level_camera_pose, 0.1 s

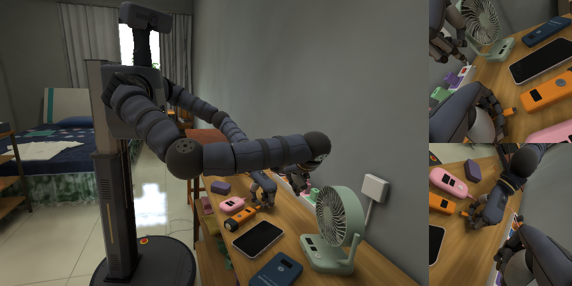R 277 333 610, 33 94 7, -21 1 98, 0, tips 21 44 80, 18 48 125, 6 43 75, -10 40 66, -22 38 60. L 183 435 676, -5 99 -9, -75 2 66, 0, tips 18 -37 106, 19 -51 107, 7 -43 70, -9 -41 62, -21 -40 56. Base. Camera 442, 1 28 96, 100 -3 0
R569583403533594507479501598000t500500500i500500500m500500500r500500500l500500500 L546609419495599491425502566000t500500500i500500500m500500500r500500500l500500500 B500500500

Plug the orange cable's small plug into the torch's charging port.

Rl500500501 L545609420495599491422502562000t500497498i501504498
